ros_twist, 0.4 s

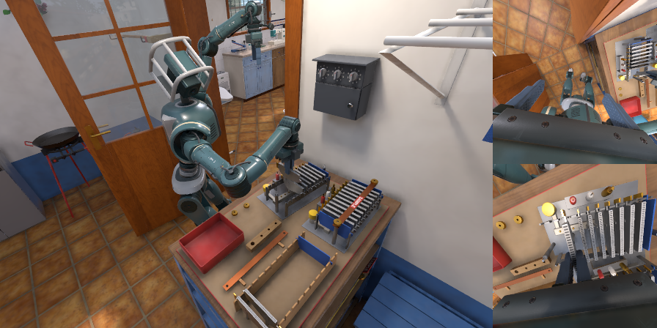R 430 -325 1089, 0 0 -100, 90 45 0, 8. L 396 131 1448, 0 0 -100, 0 -100 0, 110. Base. Camera 193 -1086 1683, 7 82 -57, 99 -14 -9

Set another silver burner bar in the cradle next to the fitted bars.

right_twist: {linear: {x: 0.006, y: -0.004, z: -0.115}, angular: {x: 0.00, y: 0.00, z: -0.02}}
right_gripper: {position: 0.000}
left_twist: {linear: {x: 0.000, y: 0.000, z: 0.000}, angular: {x: 0.00, y: 0.00, z: 0.00}}
left_gripper: {position: 0.110}
cmd_vel: {linear: {x: 0.000, y: 0.000}, angular: {z: 0.000}}
